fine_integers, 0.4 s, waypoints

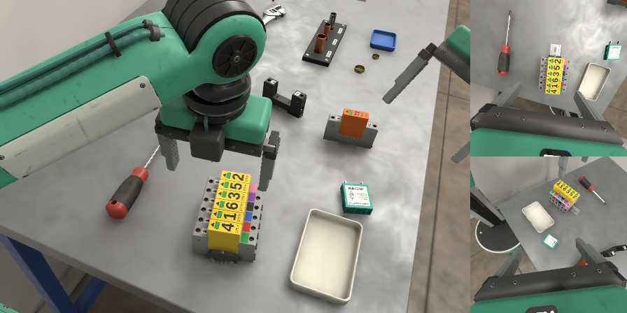R 550 172 174, -42 43 -80, 50 84 19, 110. L 389 415 152, 9 1 -100, 8 -100 0, 110. Camera 74 300 544, 65 19 -74, 32 -95 4
55044,17192,17402,-6044,-24873,-4589,11000,38948,41493,15241,-31293,-1252,-1488,11000

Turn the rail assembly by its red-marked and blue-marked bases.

53461,26392,13908,-8423,-20605,-6600,11000,38393,40614,12579,-31148,-1984,-2378,11000
